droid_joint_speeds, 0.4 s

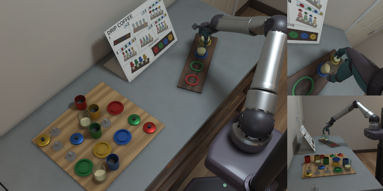R joints 67 62 39 75 -74 25 48, 553 -454 988, 0 0 -100, 73 -68 0, 72, tips 15 3 125, 24 90 126, 6 90 126, -10 40 66, -22 39 58. Torso joints 804. Base. Camera -35 720 2180, 39 -46 -80, -76 -65 0

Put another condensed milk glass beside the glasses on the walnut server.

[-0.20, -0.30, -0.03, 0.41, -0.13, -0.07, 0.34, 0.25, 0.000, 0.000, 0.000, 0.000, 0.000, 0.000, 0.000, 0.000, 0.000, 0.000, 0.000, 0.000, 0.002, -0.001, 0.003, 0.000, 0.000, 0.000, 0.000]
